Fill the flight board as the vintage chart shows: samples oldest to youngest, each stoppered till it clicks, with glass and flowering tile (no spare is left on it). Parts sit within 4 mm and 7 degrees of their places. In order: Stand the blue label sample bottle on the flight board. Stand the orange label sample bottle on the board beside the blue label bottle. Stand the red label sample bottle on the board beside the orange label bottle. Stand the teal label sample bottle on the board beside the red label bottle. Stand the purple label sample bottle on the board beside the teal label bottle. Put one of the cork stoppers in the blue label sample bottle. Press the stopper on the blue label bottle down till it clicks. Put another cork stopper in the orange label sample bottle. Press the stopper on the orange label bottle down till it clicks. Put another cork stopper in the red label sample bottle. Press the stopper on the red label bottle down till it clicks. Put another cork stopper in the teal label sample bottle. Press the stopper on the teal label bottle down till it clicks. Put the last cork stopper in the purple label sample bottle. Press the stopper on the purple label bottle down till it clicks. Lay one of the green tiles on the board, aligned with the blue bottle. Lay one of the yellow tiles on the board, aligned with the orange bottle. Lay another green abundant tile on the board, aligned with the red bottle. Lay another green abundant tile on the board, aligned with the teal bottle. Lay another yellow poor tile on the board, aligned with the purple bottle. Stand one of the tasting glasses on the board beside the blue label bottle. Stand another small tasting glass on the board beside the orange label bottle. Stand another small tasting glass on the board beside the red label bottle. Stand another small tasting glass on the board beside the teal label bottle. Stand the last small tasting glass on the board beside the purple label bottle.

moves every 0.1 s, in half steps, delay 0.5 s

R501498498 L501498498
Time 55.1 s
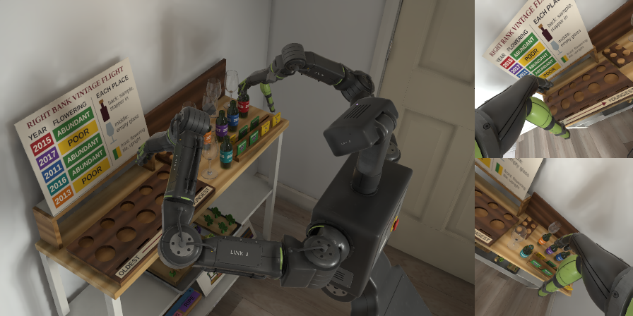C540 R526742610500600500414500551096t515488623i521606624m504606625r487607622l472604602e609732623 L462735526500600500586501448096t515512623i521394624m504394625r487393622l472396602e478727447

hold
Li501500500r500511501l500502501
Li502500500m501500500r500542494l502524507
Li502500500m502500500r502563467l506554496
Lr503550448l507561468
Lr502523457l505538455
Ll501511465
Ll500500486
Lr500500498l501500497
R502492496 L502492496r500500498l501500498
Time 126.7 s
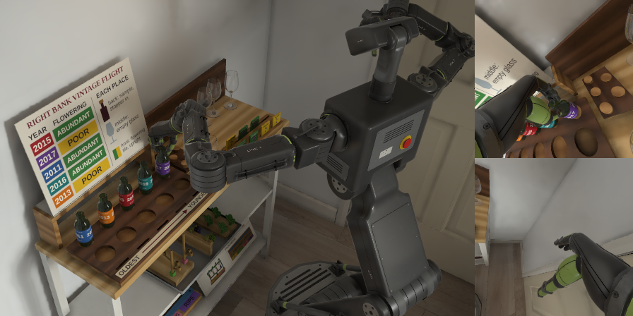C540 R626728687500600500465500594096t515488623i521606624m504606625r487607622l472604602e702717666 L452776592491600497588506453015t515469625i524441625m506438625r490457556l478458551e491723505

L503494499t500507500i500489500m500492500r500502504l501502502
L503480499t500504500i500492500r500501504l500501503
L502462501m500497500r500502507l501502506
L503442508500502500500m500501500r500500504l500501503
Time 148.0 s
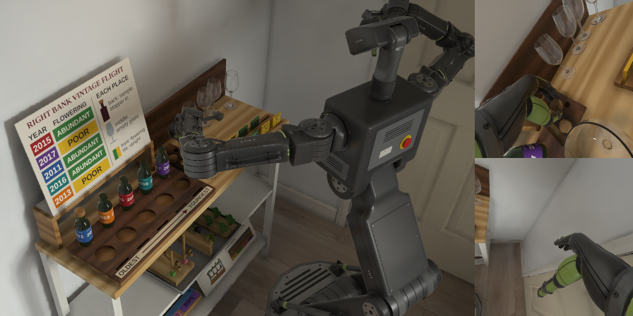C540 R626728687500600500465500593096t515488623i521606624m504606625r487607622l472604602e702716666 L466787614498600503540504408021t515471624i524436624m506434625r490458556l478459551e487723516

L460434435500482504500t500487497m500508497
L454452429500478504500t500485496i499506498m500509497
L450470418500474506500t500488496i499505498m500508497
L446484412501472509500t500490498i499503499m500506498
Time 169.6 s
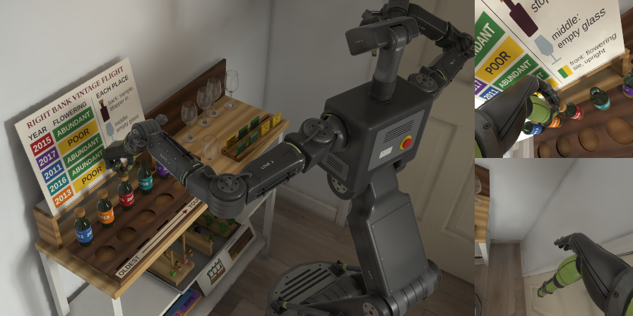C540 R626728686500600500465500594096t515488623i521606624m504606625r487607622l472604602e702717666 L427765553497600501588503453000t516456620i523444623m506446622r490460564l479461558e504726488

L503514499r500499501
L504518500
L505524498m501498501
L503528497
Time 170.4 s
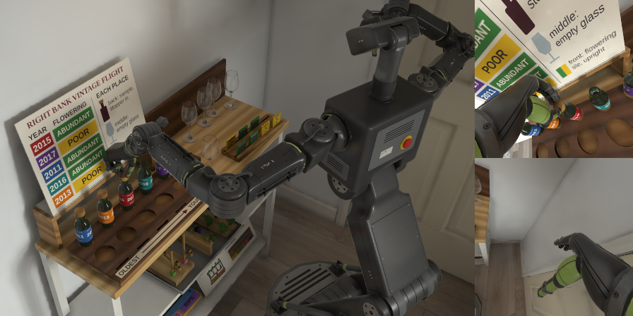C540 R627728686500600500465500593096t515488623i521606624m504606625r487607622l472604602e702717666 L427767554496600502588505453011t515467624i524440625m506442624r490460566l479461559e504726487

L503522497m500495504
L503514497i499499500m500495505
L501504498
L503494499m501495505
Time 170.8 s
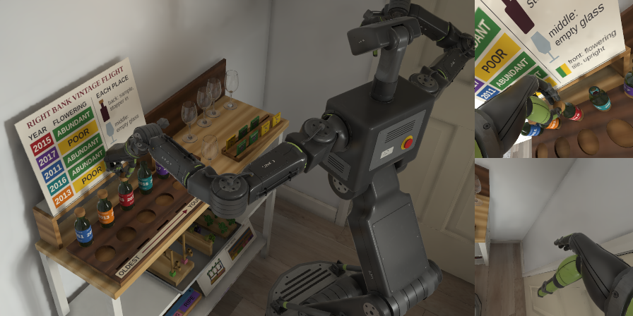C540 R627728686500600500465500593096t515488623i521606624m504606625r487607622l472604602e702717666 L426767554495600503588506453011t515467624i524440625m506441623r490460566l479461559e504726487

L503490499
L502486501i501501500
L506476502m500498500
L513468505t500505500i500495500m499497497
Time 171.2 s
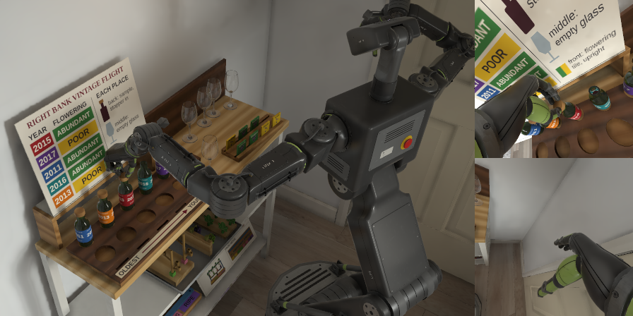C540 R627728686500600500465500594096t515488623i521606624m504606625r487607622l472604602e702717666 L427767553496600502588504453012t515467624i523439625m506441625r490460566l479461559e504726487

L528468516500496500500t500515500i500485500m499488497
L543476531500490500500m500489498
L554486551500482500500
L559496566500476500500
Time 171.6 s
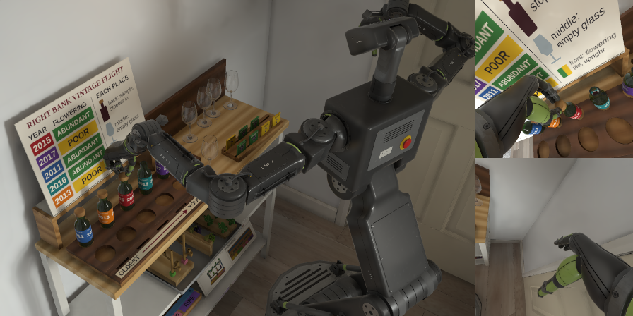C540 R626728686500600500465500594096t515488623i521606624m504606625r487607622l472604602e702717666 L427764553497600501588503453014t515467624i524440625m507436629r490460566l479461559e504726488

L556500573500470500500
L551502576498466499500
L546504576500464500500
L540504575500464500500
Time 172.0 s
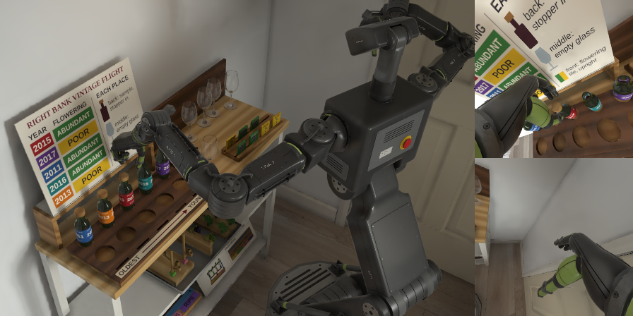C540 R626728686500600500465500594096t515488623i521606624m504606625r487607622l472604602e702717666 L435759560497600501592503460040t515481624i524425625m506425625r490460566l479461559e503726488

L538506575500464500500e458478584
L537506576500464500500
L532510579500466500500
L529524580498468499500
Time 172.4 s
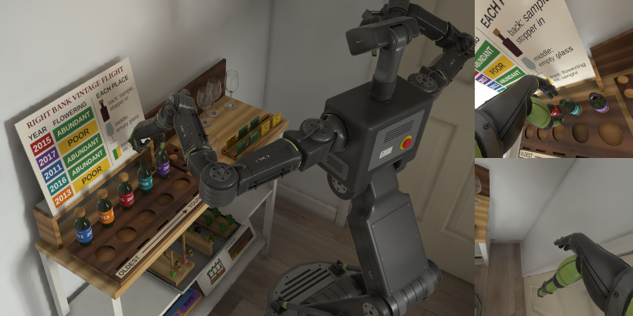C540 R626728686500600500465500594096t515488623i521606624m504606625r487607622l472604602e702717666 L446760576496600501599504483042t515482624i524425625m507425625r490460566l479461559e496723498

L525542574500474500500
L519560564500480500500
L510574554500486500500e492516575
L505582545502490501500e496522566
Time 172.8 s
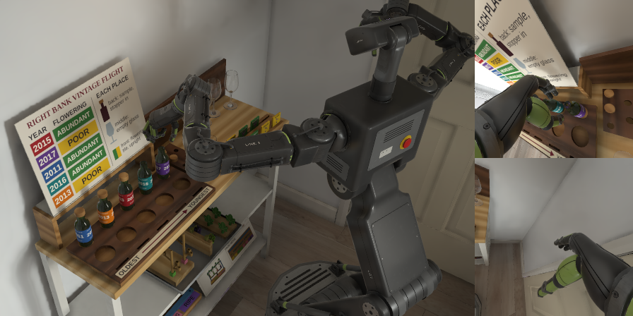C540 R626728687500600500465500593096t515488623i521606624m504606625r487607622l472604602e702716666 L454762592496600500599504510042t515482624i524425625m507425625r490460566l479461559e487718518

L501580533502494501500e499526549
L498572521500496500500e501526533
L498556510e501522522
L498540504
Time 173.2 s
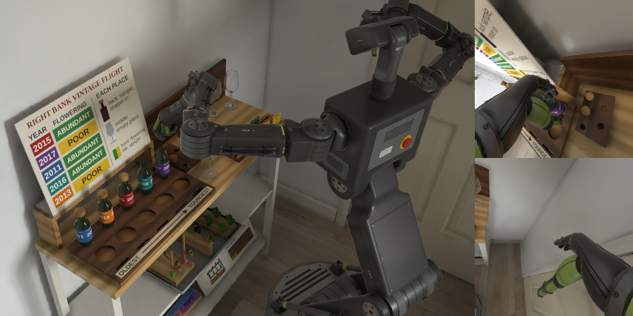C540 R626728687500600500465500594096t515488623i521606624m504606625r487607622l472604602e702716666 L458775607497600498597503526042t515482624i524425625m507425625r490460566l479461559e483720538

L498522499
hold
hold
hold
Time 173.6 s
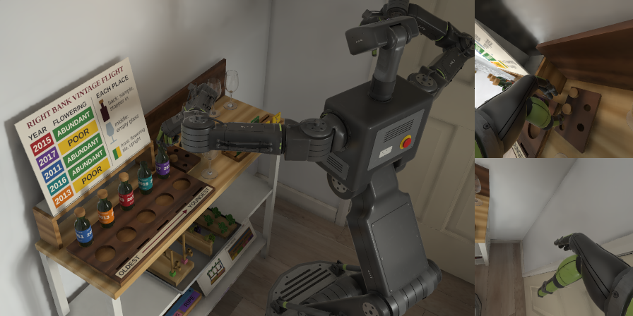C540 R626728687500600500465500594096t515488623i521606624m504606625r487607622l472604602e702716666 L458790613497600498596503529042t515482624i524425625m507425625r490460566l479461559e483725546

hold
hold
hold
hold
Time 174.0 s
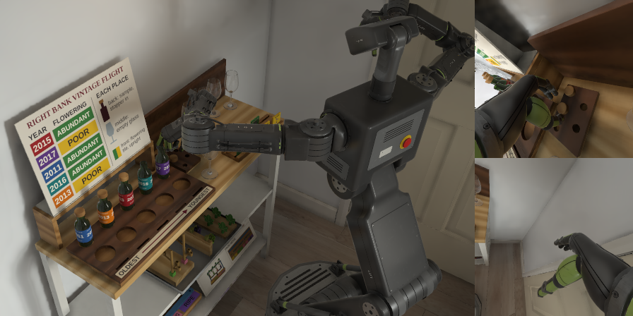C540 R626728687500600500465500594096t515488623i521606624m504606625r487607622l472604602e702716666 L457793613497600499596503529042t515482624i524425625m507425625r490460566l479461559e483727547

hold
L501504498
L503510499
L503518499
L503524499
L501524498
L501518498t500493500i500506500m500506500
L501512498t500487500i500512500m500512500
Lt500488500i500512500m500512500
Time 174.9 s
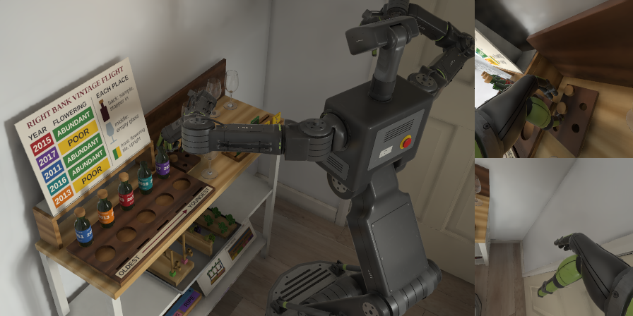C540 R626728687500600500465500594096t515488623i521606624m504606625r487607622l472604602e702716666 L457795614497600499596503529042t515482624i524425625m507425625r490460566l479461559e483728547

L501500498t500497500i500503500m500502500
Lt501495498i499501499m499502498r500500499l500500499
Lt501488496i499504498m499505497r500500497l500500497
Lt501489497l501500497
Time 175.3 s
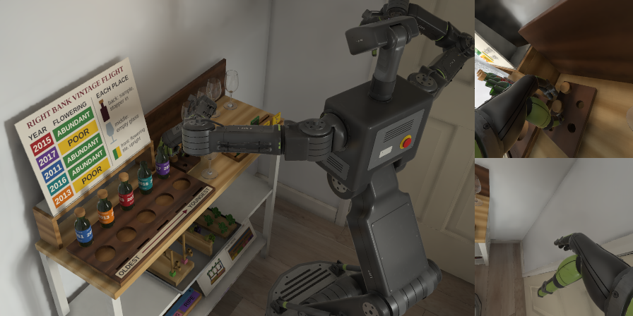C540 R626728687500600500465500593096t515488623i521606624m504606625r487607622l472604602e702716666 L457800613497600499596503529035t515478624i524428625m507428626r490460566l479461559e484730548

Li499505499m500506498r500500497
Lr500500497l501499498
Ll500500498
Lr500500497l500500498
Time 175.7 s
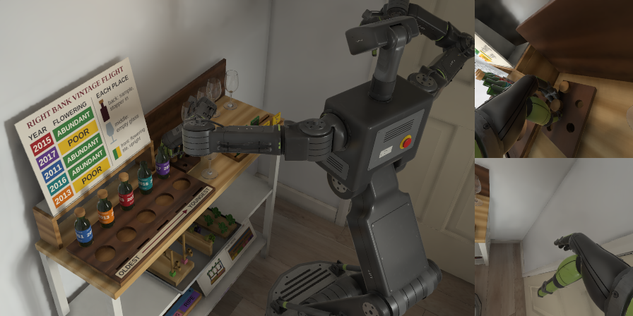C540 R626728687500600500465500593096t515488623i521606624m504606625r487607622l472604602e702716666 L457801613497600499596503529023t515472624i524434625m506434625r490460565l479461559e484730548

Lt500490498r500500497l500500498
hold
L501496498r500499497l500499498
L501482498
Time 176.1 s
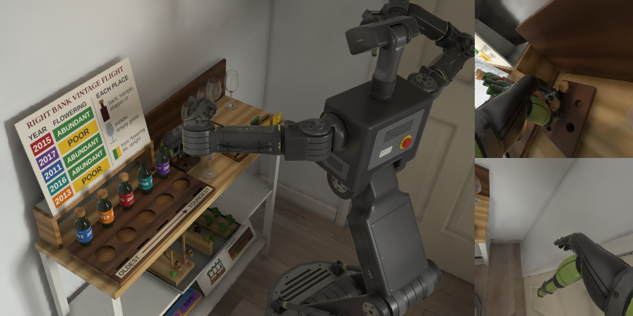C540 R626728687500600500465500594096t515488623i521606624m504606625r487607622l472604602e702716666 L457801614497600499596503529021t515471624i523435625m506434625r490460562l479460556e484730548

L501464498
L499446497t499490497r499499499l500499499
L499432493e497468486
L494416484502502501500e496464472
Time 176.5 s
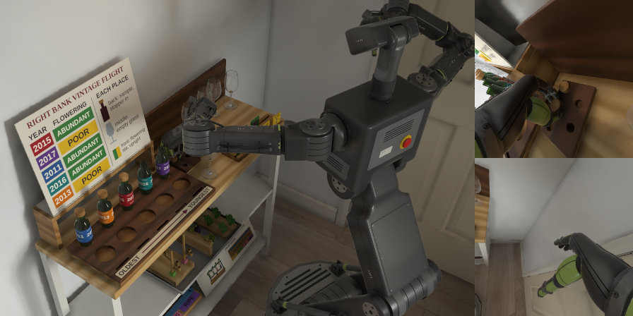C540 R626728687500600500465500594096t515488623i521606624m504606625r487607622l472604602e702716666 L457801614497600499596503529021t515471624i523435625m506434625r491460559l479460553e484730548

L491406475502504501500i500504499r500498499e499466461
L487404464504508502500e501466451
L483404458504510502500
L479416448506514500500
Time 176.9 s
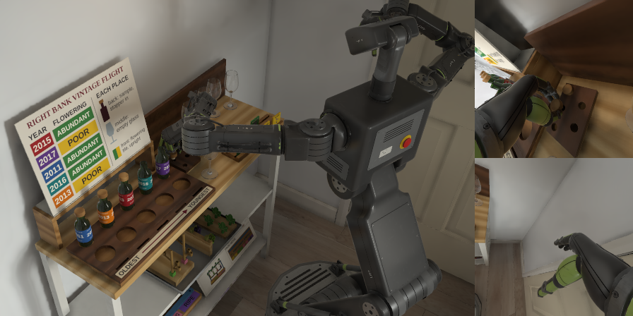C540 R626728687500600500465500593096t515488623i521606624m504606625r487607622l472604602e702717666 L457792613497600499596503529021t515471624i523435625m506434625r490458557l478459552e483725545

L475430440508518501500l500499500
L471452429511524505500
L467472419513530505500t500489497i499505499m500506498
L466486412515530506500
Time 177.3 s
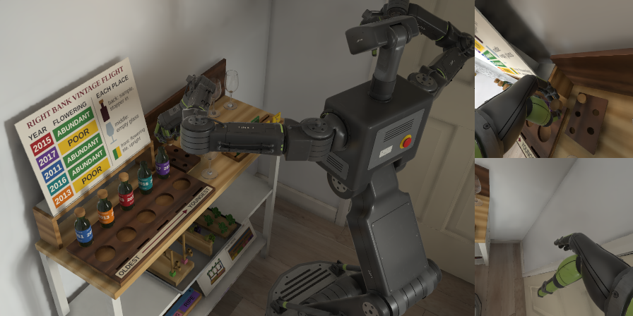C540 R626728687500600500465500593096t515488623i521606624m504606625r487607622l472604602e702716666 L455772607496600501597504525021t514471624i524435625m506434625r490457556l478459551e483718534

L465492414515528506500t500488496
L470496422511524505500t501486496i499506498m500507498
L474498437507518503500t501485496m500508498
L481502453506510502500t501486496i499507498m500508497e532516459
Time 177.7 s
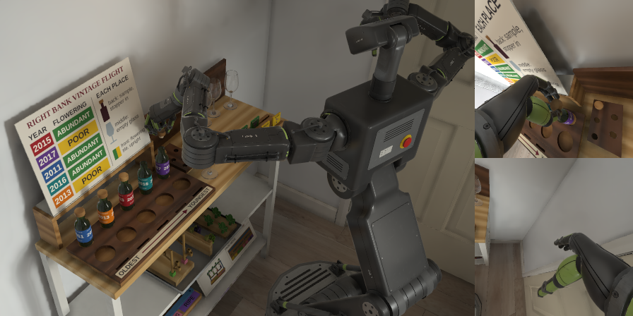C540 R626728687500600500465500594096t515488623i521606624m504606625r487607622l472604602e702716666 L449759594494599509599505510021t514471624i524435625m506434625r490457556l478458551e488719512

L489506469504504502500e521514476
L495506485t500489497i499505499m500507498
Lt500491498i499504499m500505498
L502500501499500502500
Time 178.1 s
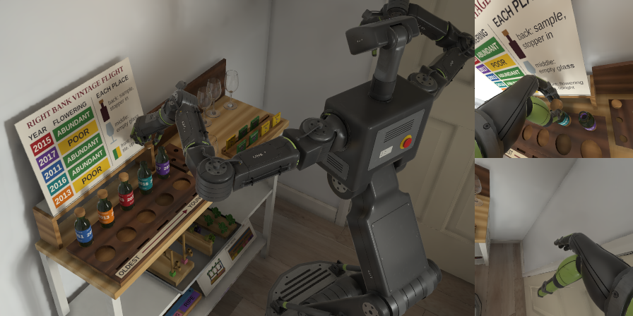C540 R626728686500600500465500593096t515488623i521606624m504606625r487607622l472604602e702716666 L441758577493598519599509491021t514471624i524436625m506434625r490457556l478458551e499723493

L502498501m500506498
hold
L503500499
L503510499501500498500
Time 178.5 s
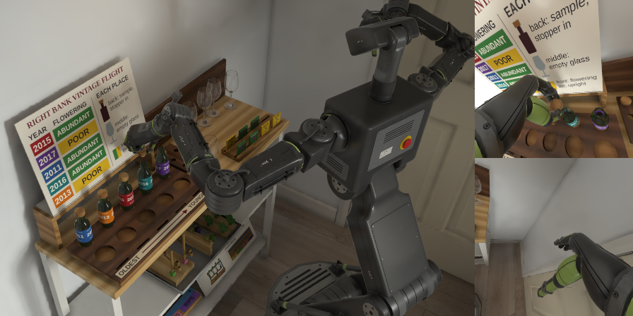C540 R626728686500600500465500593096t515488623i521606624m504606625r487607622l472604602e702717666 L439759571493597521599510488021t514471624i524436625m506434625r490457556l478458551e502725490

L503522499503500497500
L503524499
L503522497
L503516499502502501500
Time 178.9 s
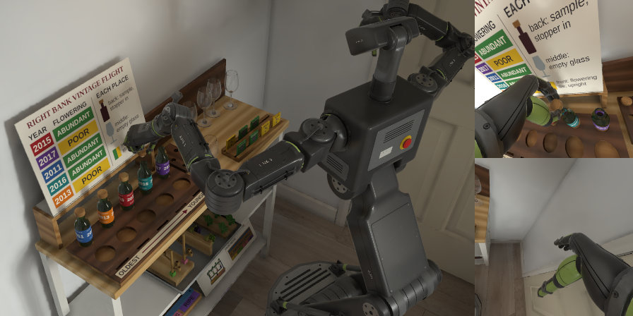C540 R626728686500600500465500593096t515488623i521606624m504606625r487607622l472604602e702717666 L439759572492597521599511488021t514471624i523436625m506434625r490457556l478458551e502725490

L503508499
L501502498500500500500
L502500496
L502500496496500498500
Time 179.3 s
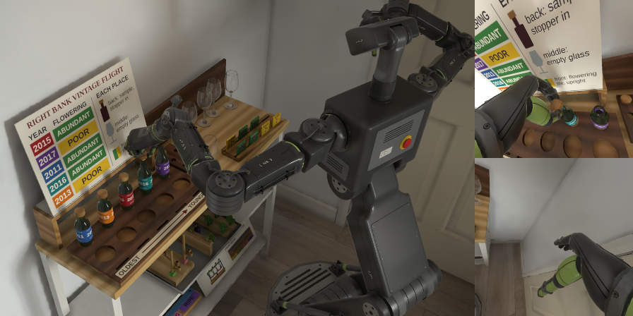C540 R626728686500600500465500593096t515488623i521606624m504606625r487607622l472604602e702717666 L439764571494597523599509488021t514471624i523436625m506434625r490457556l478458551e503725489

L503502499492500499500
L500502504486500498500
L501504509480500496500
L499502508486500496500
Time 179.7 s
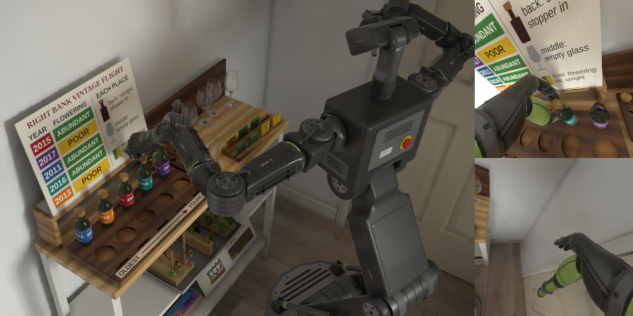C540 R626728686500600500465500594096t515488623i521606624m504606625r487607622l472604602e702717666 L439766571494597523599509487021t514471624i523436625m506434625r490457556l478458551e503725488

hold
hold
hold
L502500501492500499500t502483495i499507498m500509497r500501501l501501500
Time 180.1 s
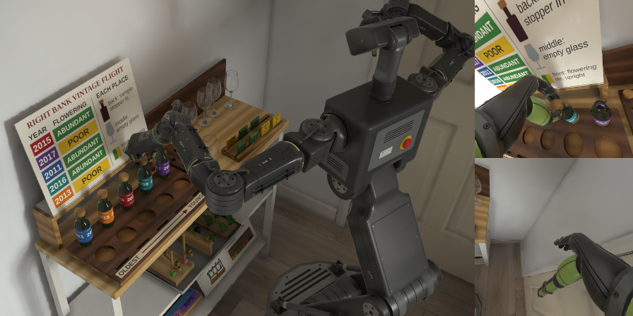C540 R626728686500600500465500594096t515488623i521606624m504606625r487607622l472604602e702717666 L439767571495599515599507487021t514471624i523436625m506434625r490457556l478458551e500724492

L502504505486500496500
Lt500494499i500502499m500503499r499500500l500500501
L501498503t500502500i500499500m500499500r500499499l500499500
L501490498499500502500t500504500i500497500m500497500
